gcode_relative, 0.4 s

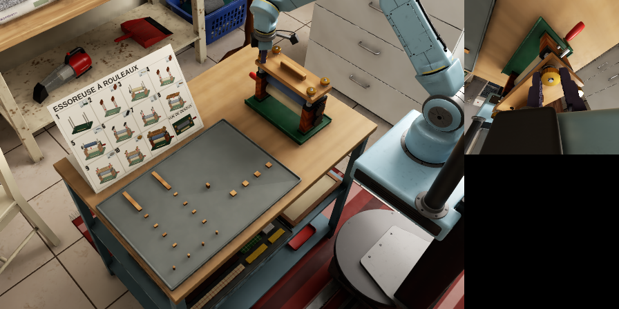R 599 179 209, 0 0 -100, 80 -60 0, 26. Base. Camera -169 1056 1168, 45 -43 -78, -69 -72 0

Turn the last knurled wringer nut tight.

G91 G1 X9.4 Y4.1 Z-0.1 A0.1 B0.3 C-48.6 S0.1
